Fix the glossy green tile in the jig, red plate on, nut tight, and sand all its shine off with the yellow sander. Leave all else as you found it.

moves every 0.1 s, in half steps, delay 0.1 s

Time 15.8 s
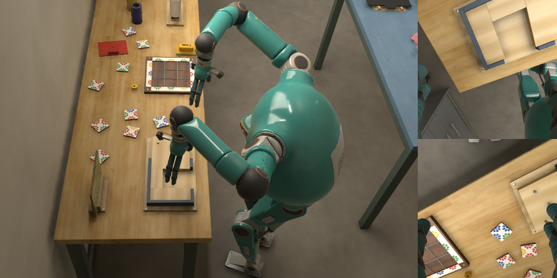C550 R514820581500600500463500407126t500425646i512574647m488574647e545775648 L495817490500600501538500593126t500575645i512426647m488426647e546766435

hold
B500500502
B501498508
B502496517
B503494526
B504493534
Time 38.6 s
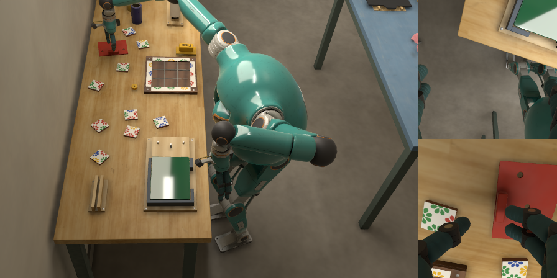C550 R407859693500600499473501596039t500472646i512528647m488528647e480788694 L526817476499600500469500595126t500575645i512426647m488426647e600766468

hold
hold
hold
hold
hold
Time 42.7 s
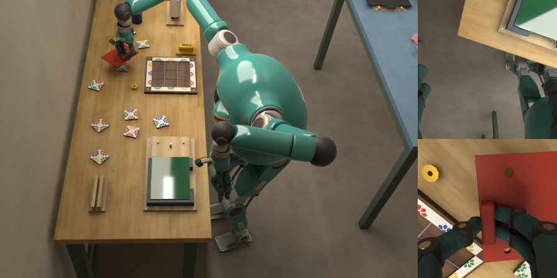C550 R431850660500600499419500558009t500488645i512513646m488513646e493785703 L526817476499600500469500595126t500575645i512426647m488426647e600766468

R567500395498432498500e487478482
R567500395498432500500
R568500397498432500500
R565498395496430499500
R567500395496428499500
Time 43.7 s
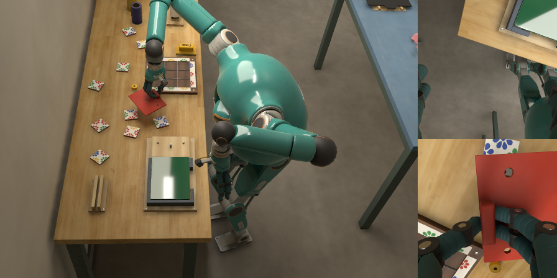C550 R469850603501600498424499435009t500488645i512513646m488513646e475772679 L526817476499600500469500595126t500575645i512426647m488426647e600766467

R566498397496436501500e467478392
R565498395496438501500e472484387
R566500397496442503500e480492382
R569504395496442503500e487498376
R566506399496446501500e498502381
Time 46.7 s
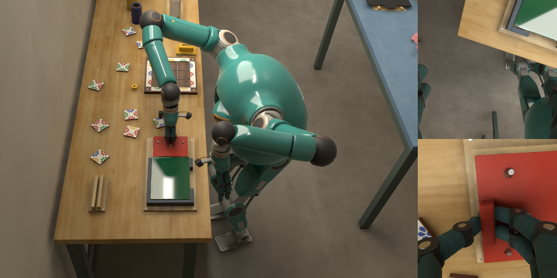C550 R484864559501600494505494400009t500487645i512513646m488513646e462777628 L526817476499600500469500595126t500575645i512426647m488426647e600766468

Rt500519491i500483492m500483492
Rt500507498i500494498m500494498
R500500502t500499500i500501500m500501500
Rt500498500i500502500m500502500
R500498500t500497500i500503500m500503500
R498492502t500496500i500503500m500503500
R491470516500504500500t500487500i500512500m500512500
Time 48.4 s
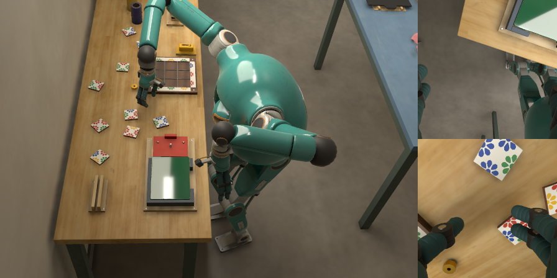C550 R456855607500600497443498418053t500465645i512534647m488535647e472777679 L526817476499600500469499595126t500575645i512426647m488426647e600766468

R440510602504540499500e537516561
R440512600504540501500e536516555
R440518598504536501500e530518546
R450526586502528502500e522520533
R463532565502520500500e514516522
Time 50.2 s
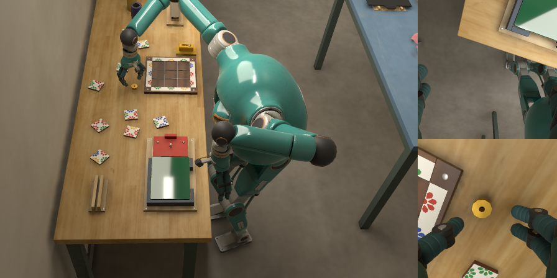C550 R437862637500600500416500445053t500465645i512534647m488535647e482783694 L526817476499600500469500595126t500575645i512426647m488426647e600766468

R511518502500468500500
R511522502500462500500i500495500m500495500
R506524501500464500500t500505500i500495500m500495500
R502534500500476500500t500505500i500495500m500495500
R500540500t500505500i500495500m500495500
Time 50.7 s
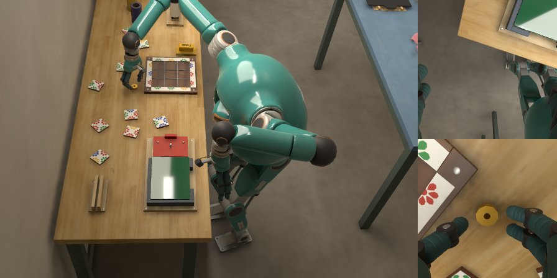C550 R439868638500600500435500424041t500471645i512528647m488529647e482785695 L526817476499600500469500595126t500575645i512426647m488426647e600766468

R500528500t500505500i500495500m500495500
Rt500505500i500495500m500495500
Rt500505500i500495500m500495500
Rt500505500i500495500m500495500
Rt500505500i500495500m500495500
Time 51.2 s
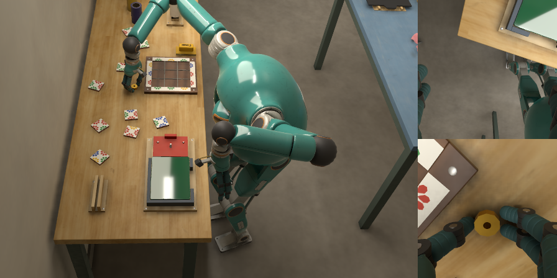C550 R439873638500600500436500423026t500478645i512521647m488521647e480786694 L526817476499600500469500595126t500575645i512426647m488426647e600766468

Rt500505500i500495500m500495500
Rt500499500i500494500m500495500
R500496500t500506498i500495498m500495498
R500476500t500517493i500488495m500488495
R500452500t500528487i500482492m500482492
R500438500t500528485i500481491m500480491e515480506
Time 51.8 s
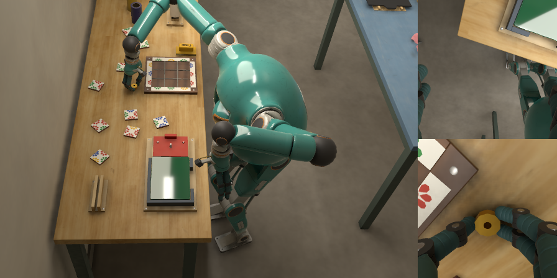C550 R439870638500600500436500423019t500481645i512516646m488517646e481786694 L526817476499600500469500595126t500575645i512426647m488426647e600766468

R500438500t500528486i500479491m500479491
R500462500
Rt500526487m500478491
hold
R500498500
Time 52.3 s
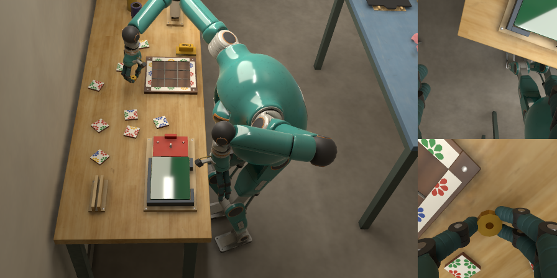C550 R439859638500600500436500423017t500483644i512516646m488517646e484783696 L526817476499600500469500595126t500575645i512426647m488426647e600766468

hold
B499503500
B498507500
B496512500
B494517500
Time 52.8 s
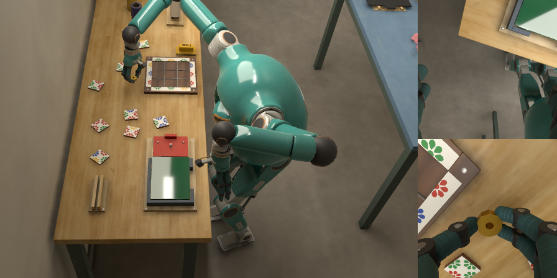C550 R440859636500600500436500423017t500483644i512516646m488517646e486783693 L527817475499600500469500595126t500575645i512426647m488426647e602766465

B493521500
B492525500
B490529500
B489532500
B489534500
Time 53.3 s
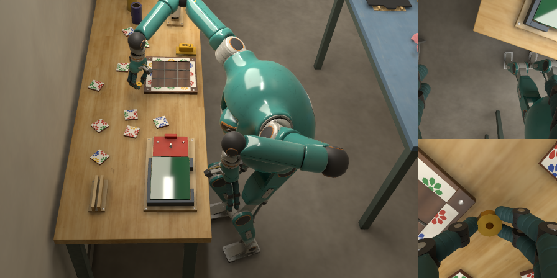C550 R448859626500600500436500423017t500483644i512516646m488517646e492783684 L534817465499600500469500595126t500575645i512426647m488426647e609766456

B488535501
B488536501
B488536500
B488536500
B488535500
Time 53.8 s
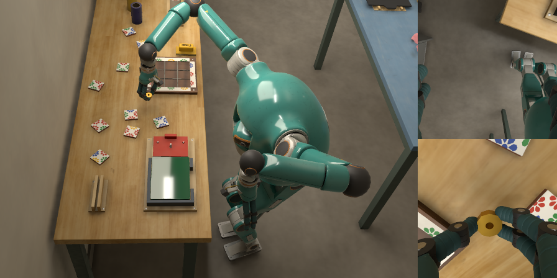C550 R461859608500600500436500423017t500483644i512516646m488517646e507783664 L548817446499600500469500595126t500575645i512426647m488426647e624766436

R500500500 B489533500
B490531500
B491528500
B492524500
B493520500
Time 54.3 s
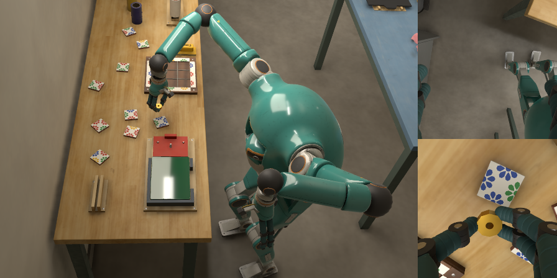C550 R471859594500600500436500423017t500483644i512516646m488517646e515783652 L558817433499600500469499595126t500575645i512426647m488426647e632766424

B494516500
B496511500
B498506500
hold
hold
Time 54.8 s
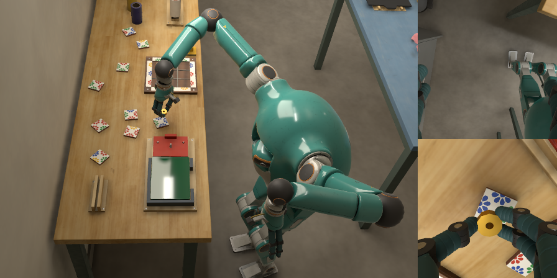C550 R476859588500600500436500423017t500483644i512516646m488517646e520783646 L563817426499600500469499595126t500575645i512426647m488426647e637766418

hold
hold
hold
R504478485500456500500
R509460468500410500500
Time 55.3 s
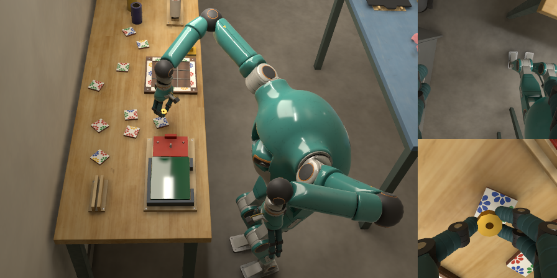C550 R476859588500600500436500423017t500483644i512516646m488517646e520783646 L563817426499600500469500595126t500575645i512426647m488426647e637766418

R513464455500394500500
R516478449500390500500e481484473
R516488449500388500500
R516492449500390500500
R516496451500390500500
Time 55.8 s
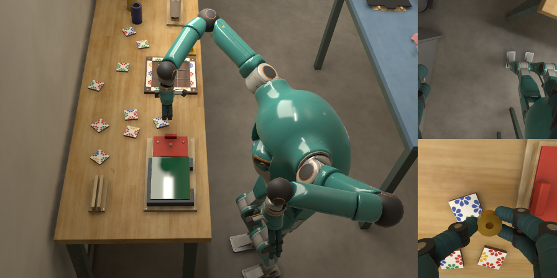C550 R480851575500600500536500407017t500483644i512516646m488517646e515780639 L563817426499600500469500595126t500575645i512426647m488426647e637766418

R514498451500388500500e476496468
R514498451500390500500e475496464
R514500449500388500500e476498466
R514502449500388500500e475500464
R514502449500390500500e475502462
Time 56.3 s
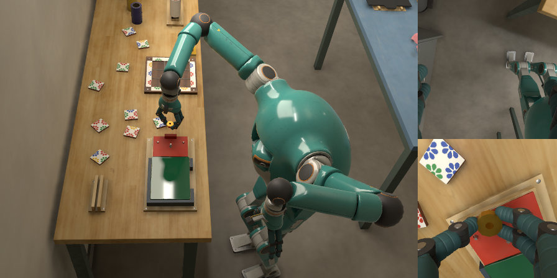C550 R484851561500600500599500485017t500483644i512516646m488517646e508779629 L563817426499600500469500595126t500575645i512426647m488426647e637766418

R515504447500390500500e475504460
R517508446500392500500e474506458
R516520449500400500500e474512458
R513524455498414500500e477512461
R507520472500448500500
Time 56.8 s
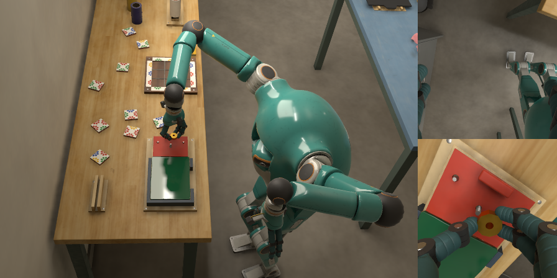C550 R488853548500600500572500569017t500483644i512516646m488517646e503781620 L563817426499600500469500595126t500575645i512426647m488426647e637766418

R504506489500482500500
hold
Rt500525488m500477490
hold
hold
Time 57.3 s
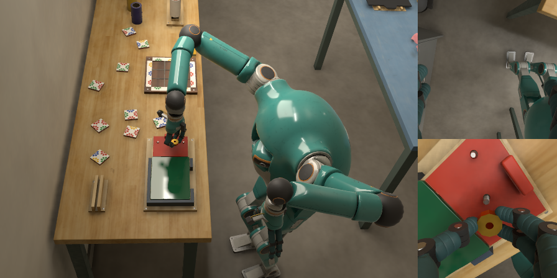C550 R489856544500600500555500584017t500483645i512516646m488517646e501782617 L563817426499600500469500595126t500575645i512426647m488426647e637766418

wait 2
R498498502
hold
R500500502
hold
R500500500
R498500500500498500500
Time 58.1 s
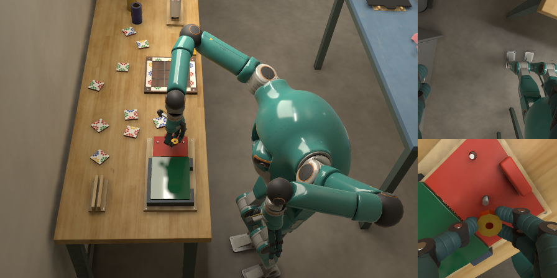C550 R489856545500600500555500584017t500483645i512516646m488517646e501782617 L563817426499600500469500595126t500575645i512426647m488426647e637766418

R485502507500490500500
R474506513500484500500
R481508509500480500500
R494508503500480500500
R500510500500484500500
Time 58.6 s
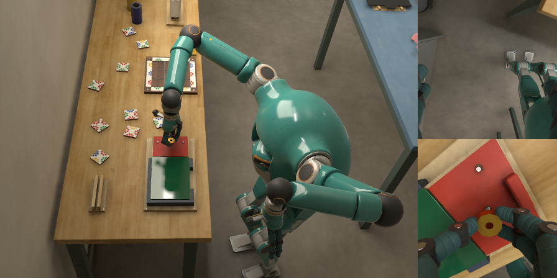C550 R485857546500600500546500589017t500483645i512516646m488517646e501784618 L563817426499600500469500595126t500575645i512426647m488426647e637766418

R500512500500488500500
R500516500
R502518500500498500500
R502518500
R500514500
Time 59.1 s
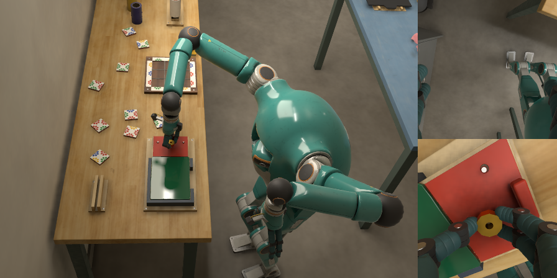C550 R485860546500600500537500593017t500483645i512516646m488517646e500786618 L563817426499600500469500595126t500575645i512426647m488426647e637766418

R500508500
hold
hold
R500504502500548500500e502494502
R500502502500598500500
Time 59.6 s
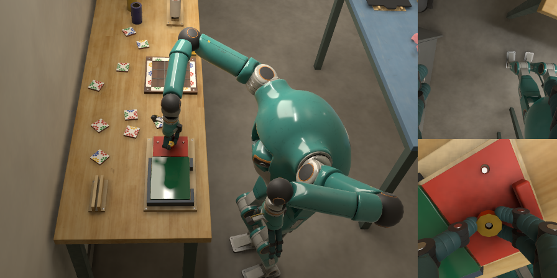C550 R485862546500600500541500591017t500483645i512516646m488516646e500787618 L563817426499600500469500595126t500575645i512426647m488426647e637766418

R500502502500616500500e504486497
R500502502500616500500
R500502502500618500500
R500502502500618500500e502492498
R500502500500616500500
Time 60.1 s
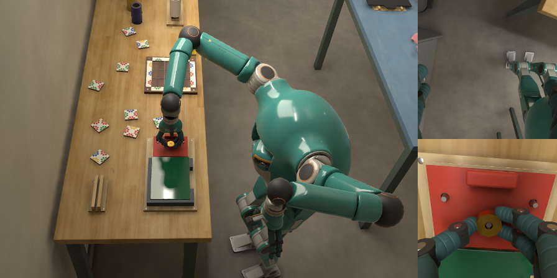C550 R485862547500600500600500506017t500483645i512516646m488516646e500784617 L563817426499600500469500595126t500575645i512426647m488426647e637766418

R500502500500616500500e503484495
R500502502500616502500
R500502500500616502500
R500502500500616500500e502490498
R498502500498618500500
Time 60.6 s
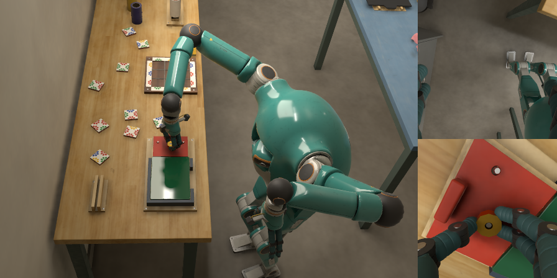C550 R485862547500600500542500409017t500483645i512516646m488516646e501780616 L563817426499600500469500595126t500575645i512426647m488426647e637766418

R498502500500616500500e503484495
R500502500500616500500
R498502500500616502500e505484493 Le500498502
R498502500500616500500
R498502500500616500500e505484491
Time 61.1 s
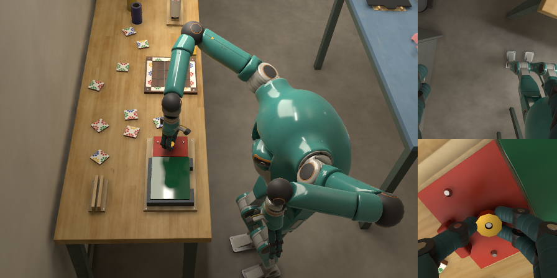C550 R485862547500600500447500415017t500483645i512516646m488516646e502777615 L563817426499600500469500595126t500575645i512426647m488426647e637766418

R498502500500616500500
R498502500500618500500
R498502502500618500500e505486491
R498502502500616500500
R498502500500618500500e506482485
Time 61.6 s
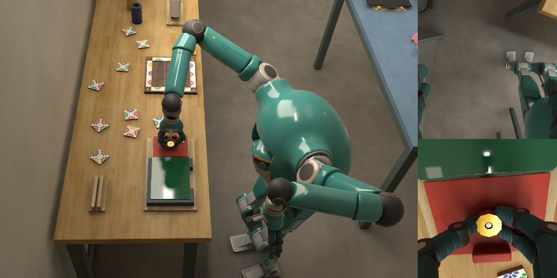C550 R486862546500600500402500519017t500482645i512516646m488516646e504773612 L563817426499600500469499595126t500575645i512426647m488426647e637766418

R498502502500618500500
R498502502500618500500e507478485
R498502502500616500500
R498502502500608500500
R498502502500568500500
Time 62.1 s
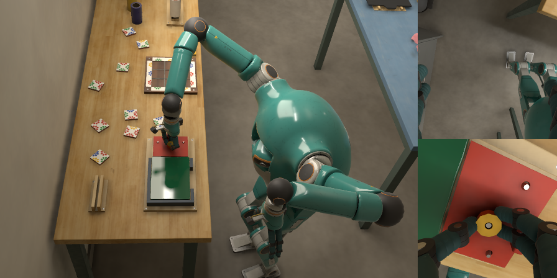C550 R485862546499600500470500595017t500482645i512516646m488516646e505767609 L563817426499600500469500595126t500575645i512426647m488426647e637766418

R500502502500526498500
hold
hold
R500502502500498500500t500520491i500484494m500483493
R500502502500496500500t500507497i500494498m500494498
R500502502500494500500t500499500i500501500m500501500
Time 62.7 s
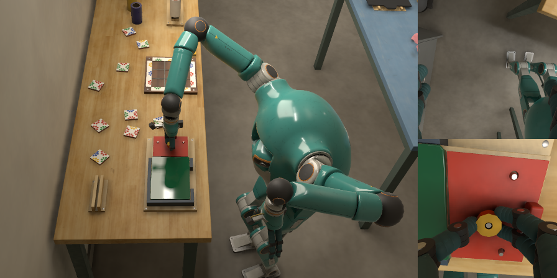C550 R485862546500600500481500598017t500482645i512516646m488516646e505767608 L563817426499600500469500595126t500575645i512426647m488426647e637766418

R500502502500486500500t500498500i500502500m500502500
R500502502500448500500t500498500i500503500m500503500e498504502
R500502502500406500500t500497500i500504500m500504500
R500500500500390500500t500496500i500506500m500506500
R502500502502388500500t500496500e493518509
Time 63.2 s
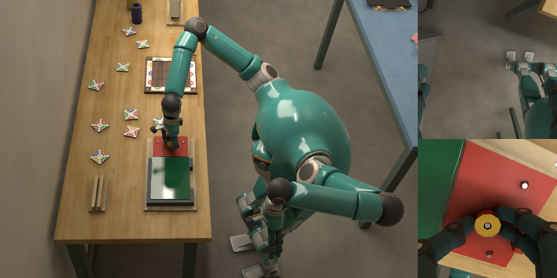C550 R485862546500600500445500584025t500478645i512519646m488520646e505769610 L563817426499600500469500595126t500575645i512426647m488426647e637766418

R500500502500388500500t500498500m500503500
R500500500500388500500e495514509
R500498500500388500500
R500500500500388500500
R498502502500388500500e495516509
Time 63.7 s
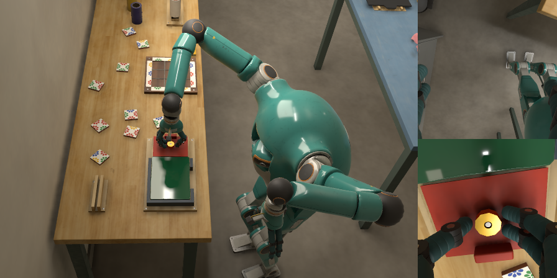C550 R486862547500600500400500493032t500475645i512524646m488524646e503773613 L563817426499600500469500595126t500575645i512426647m488426647e638766418

R498500502500388500500
R498500500500388500500
R498502500502388500500e497510505
R498500500500388500500
R500500498500386500500
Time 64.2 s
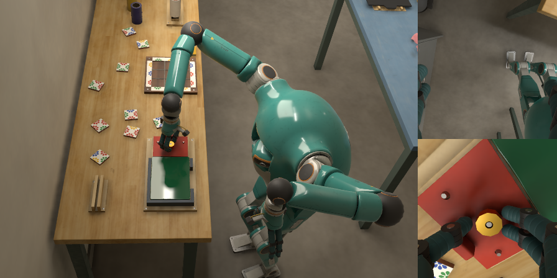C550 R485863547500600500457500410032t500475645i512524646m488524646e502778615 L563817426499600500469500595126t500575645i512426647m488426647e637766418

R500500500500386500500e496510503
R500500500502388500500
R498500498500386500500
R500504498500388498500e494516503
R500500498500388500500
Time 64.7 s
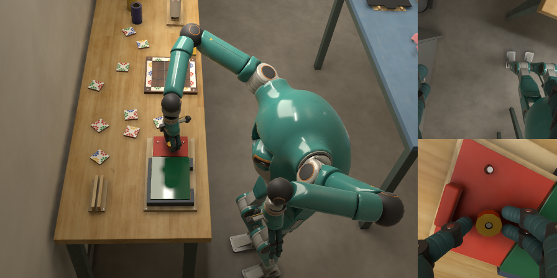C550 R485863547500600500559500419032t500475645i512524646m488524646e501781616 L563817426499600500469500595126t500575645i512426647m488426647e637766418

R500498500500388500500e498506500
R500498500500388500500
R500500498500388500500
R500502498500388500500e496512499
R500502500500388500500
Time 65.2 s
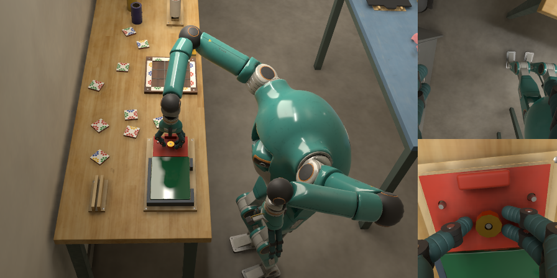C550 R485862547500600500599500512032t500475645i512524646m488524646e500784617 L563817426499600500469500595126t500575645i512426647m488426647e637766418

R502500500500386500500e499508504
R502500500500396500500
R502500498500434500500
R500502500500476500500
hold
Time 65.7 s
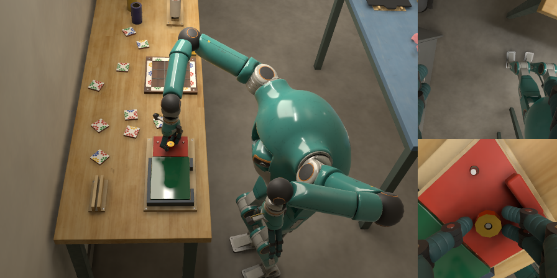C550 R485863546500600500550500587032t500475645i512524646m488524646e500787618 L563817426499600500469500595126t500575645i512426647m488426647e637766418

hold
R500500500500502500500t500504500i500497500m500496500
Rt500505500i500496500
R500500500500502500500t500505500m500496500
R500500500500504500500t500505500i500496500m500496500
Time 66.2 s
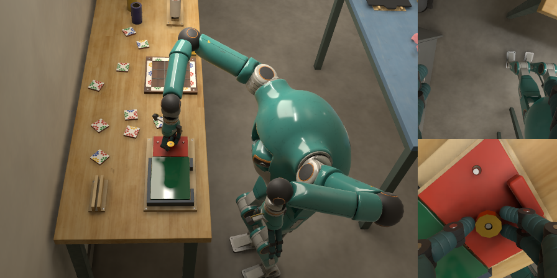C550 R485863546500600500550500586025t500479645i512520646m488521646e500787618 L563817426499600500469500595126t500575645i512426647m488426647e637766418

R500500500500508500500t500505500i500496500m500496500
R500500500500518500500t500499500i500496500m500496500e502492498
R500500502500554500500t500501499i500501500m500499500
R500500502500592500500t500512495i500493497m500492497
R500502500500608500500t500521491i500487495m500487495e502490498
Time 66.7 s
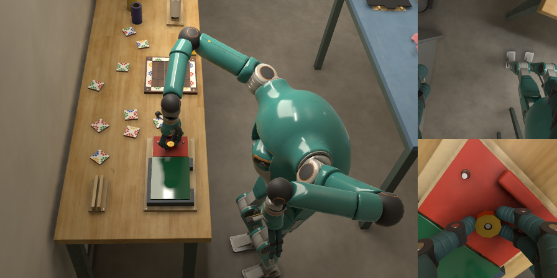C550 R485863547500600500574500568022t500479646i512518646m488518647e500786617 L563817426499600500469500595126t500575645i512426647m488426647e638766418

R498500500500612500500t500522491i500486495m500486495
R500498502500612500500t500521491i500485495m500486495e504488497
R500498502500614500500t500522490i500483494m500484494
R500500500500614500500t500523489i500482493m500483493
R500500500500612500500t500525488i500481492m500481492e501490496
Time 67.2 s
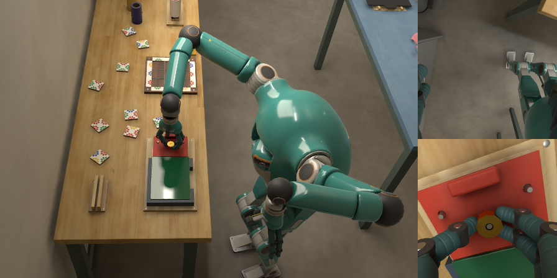C550 R485863547500600500595500469018t500483645i512517646m488517646e500783617 L563817426499600500469500595126t500575645i512426647m488426647e638766418

R500498500500612502500
R500498500500612502500t500525487i500480492m500481492e503484495
R500498500500612500500t500526487m500480492
R500500500500612500500e501488496
R500500500500612500500
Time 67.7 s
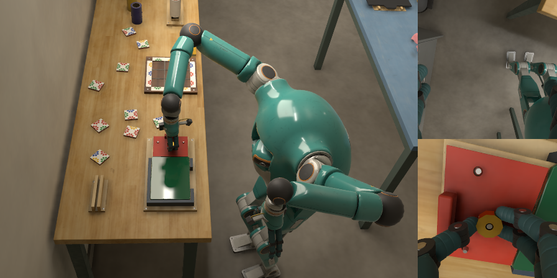C550 R485863547500600500509500400017t500483645i512517646m488517646e501780616 L563817426499600500469500595126t500575645i512426647m488426647e637766418

R500498500500612500500e505484493 Le500500502
R500498500500614500500
R498498500500614502500
R498498500500612502500e505484491
R498500500500612500500
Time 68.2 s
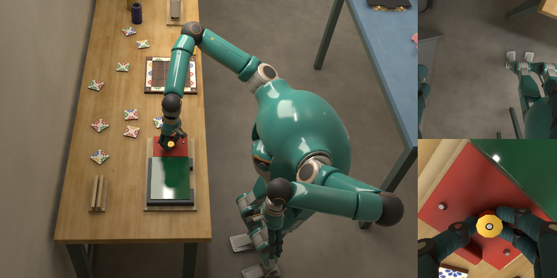C550 R486863547500600500424500435017t500483645i512517646m488517646e502777615 L563817426499600500469500595126t500575645i512426647m488426647e637766418

R498500500500614500500e506480489
R498498500500612500500
R498498500500612500500
R498498502500614500500e506482487
R498498502500612500500
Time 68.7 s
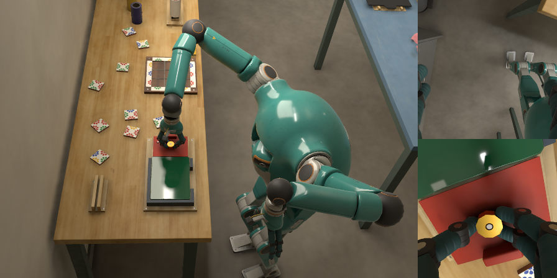C550 R486863546500600499406500534017t500483645i512517646m488517646e503773612 L563817426499600500469500595126t500575645i512426647m488426647e637766418

R498500502500612500500
R498500502500614500500e506484489
R498498502502606500500
R498498502502564500500
R499498504500524500500
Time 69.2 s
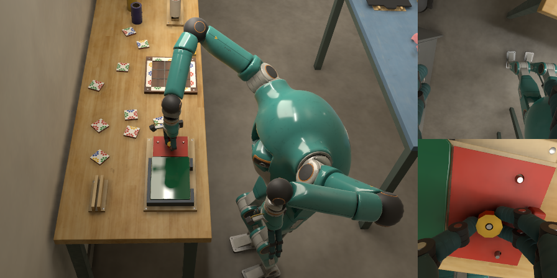C550 R485863546500600500477500597017t500483645i512517646m488517646e505768608 L563817426499600500469500595126t500575645i512426647m488426647e637766418

R501498504
hold
Rt500520491i500485494m500485494
Rt500507497i500495498m500495498
R500498502500496500500t500499500i500501500m500501500
R500500502500494500500t500498500i500502500m500502500
R500500502500486500500t500498500i500503500m500503500e502496500
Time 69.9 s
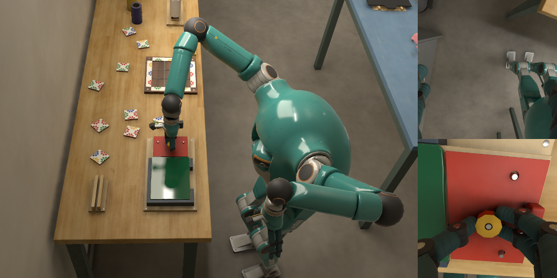C550 R485863546499600500481500598020t500481645i512518646m488517646e505768609 L563817426499600500469500595126t500575645i512426647m488426647e637766418

R500500502502448498500t500497500i500504500m500504500
R500500502502408500500m500505500
R500502502500392500500m500503500e495516517
R500500502500386500500
R500500502500386500500m500501500
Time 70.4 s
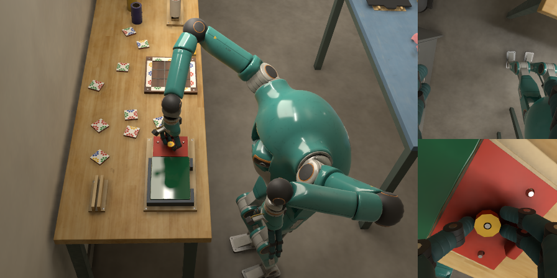C550 R485863547500600500429500571028t500477645i512522646m488522646e504770610 L563817426499600500469499595126t500575645i512426647m488426647e637766418

R500502502500388498500t500499500m500501500e496516511
R500500500500388500500i500501500
R500498500500386500500t500498500
R500498500500388500500m500501500e497510509
R498502502500388500500
